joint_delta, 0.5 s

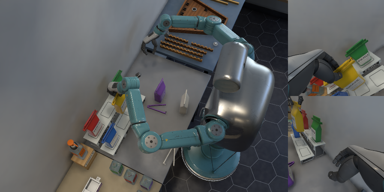R joints 78 41 -64 74 97 -60 5, 599 -173 211, -21 40 -89, 88 47 0, 28, tips 15 25 124, 21 68 125, 5 68 125. L joints 111 43 -85 93 71 -83 56, 586 227 351, -1 -1 -100, -100 -10 1, 11, tips 15 -35 124, 20 -60 125, 4 -61 125. Torso joints 315. Base. Camera 87 726 1641, 25 -38 -89, -89 -45 -6

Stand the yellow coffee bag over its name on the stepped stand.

R500501500501500500500501t500500500i500500500m501500500 L457433515260511595289489t502483494i500512496m500505498 B500500500
